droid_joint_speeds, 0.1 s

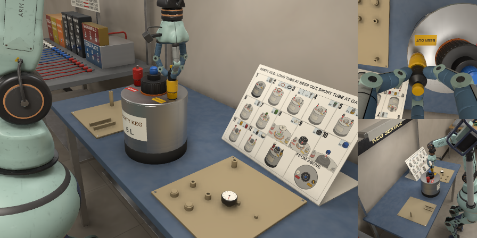R joints 5 -3 111 1 62 -75, 368 -32 285, 0 0 -100, 36 93 0, 19, tips 0 -17 146, 16 8 146, -15 9 146. Torso joints 222. Base. Camera -136 -755 556, 53 73 -43, 81 -59 1

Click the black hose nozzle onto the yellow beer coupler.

[0.00, -0.04, -0.05, 0.00, 0.09, 0.00, 0.97, 0.000, 0.000, 0.000, 0.000, 0.000, 0.000, 0.000, 0.000, 0.000, 0.001, 0.000, 0.000, 0.00]
